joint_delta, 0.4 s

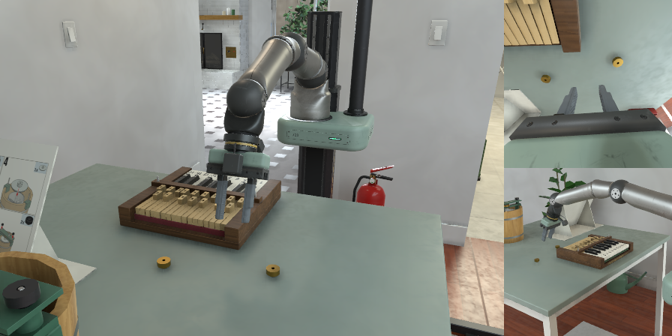R joints -4 70 0 36 0 50 0, 854 53 112, 40 3 -91, -7 100 0, 41. Torso joints 492. Base. Camera 1494 344 464, -87 -34 -34, -37 93 0

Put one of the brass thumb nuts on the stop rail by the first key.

R501500501500501500499500 B500569500
